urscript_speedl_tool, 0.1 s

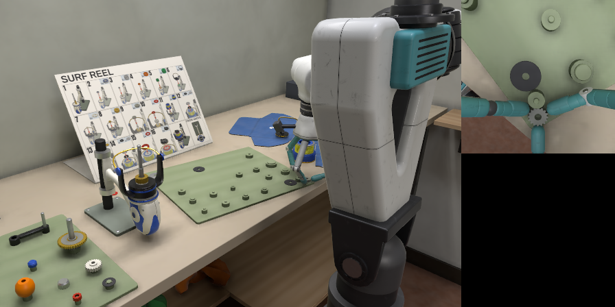R 199 500 948, 0 100 0, 49 0 87, 23, tips 0 -18 167, 15 9 168, -15 9 168. Camera 486, 0 39 92, 100 -1 0

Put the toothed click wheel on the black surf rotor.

speedl(in_tool([0.000, 0.000, 0.000, 0.00, 0.00, 0.00]), a=5)
rq_move(236)
set_thumb([0.000, 0.000, 0.000])
set_index([-0.018, -0.006, 0.000])
set_middle([0.009, -0.014, 0.000])
